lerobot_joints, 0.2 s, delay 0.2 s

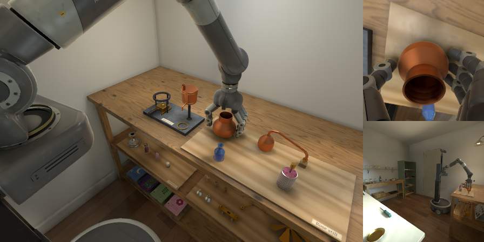R joints 22 56 -7 87 -2 43 42, 606 -285 50, 0 -2 -100, 7 -100 2, 104, tips 0 -67 176, 30 57 178, 0 60 178, -30 58 178. Torso joints 846. Camera -56 -449 572, 70 39 -60, 48 -87 -1
{"j1.pos": 22.0, "j2.pos": 56.2, "j3.pos": -7.4, "j4.pos": 86.6, "j5.pos": -2.3, "j6.pos": 43.1, "j7.pos": 41.6, "grip.pos": 68, "thumb_x.pos": 0.0, "thumb_y.pos": -66.8, "thumb_z.pos": 175.6, "index_x.pos": 30.3, "index_y.pos": 57.3, "index_z.pos": 177.7, "middle_x.pos": 0.0, "middle_y.pos": 60.4, "middle_z.pos": 178.0, "ring_x.pos": -30.3, "ring_y.pos": 57.6, "ring_z.pos": 177.7, "t1.pos": 845.8}

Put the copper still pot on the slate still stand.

{"j1.pos": 22.0, "j2.pos": 56.2, "j3.pos": -7.5, "j4.pos": 86.6, "j5.pos": -2.3, "j6.pos": 43.3, "j7.pos": 41.6, "grip.pos": 61, "thumb_x.pos": 0.0, "thumb_y.pos": -59.1, "thumb_z.pos": 175.6, "index_x.pos": 30.3, "index_y.pos": 49.6, "index_z.pos": 177.7, "middle_x.pos": 0.0, "middle_y.pos": 57.2, "middle_z.pos": 178.0, "ring_x.pos": -30.3, "ring_y.pos": 49.8, "ring_z.pos": 177.7, "t1.pos": 845.8}
